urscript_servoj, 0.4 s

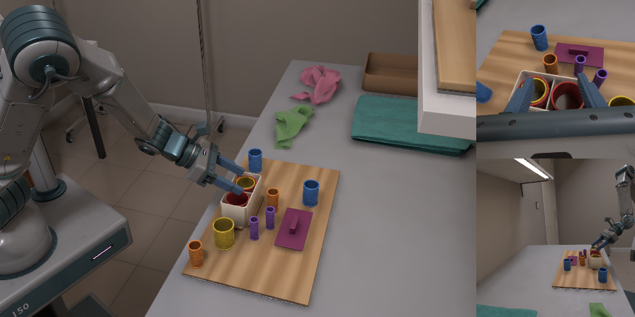R joints -24 30 49 136 -130 52 -39, 338 431 117, 64 51 -57, 62 -79 -1, 62. Torso joints 481. Camera 877 -156 761, -55 60 -59, 76 65 -4
servoj([-0.4216, 0.5259, 0.8587, 2.3715, -2.2673, 0.9063, -0.6824])
rq_move(111)
set_torso([0.481])

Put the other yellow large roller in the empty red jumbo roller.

servoj([-0.3279, 0.4579, 0.8509, 2.4564, -2.1220, 0.9315, -0.6235])
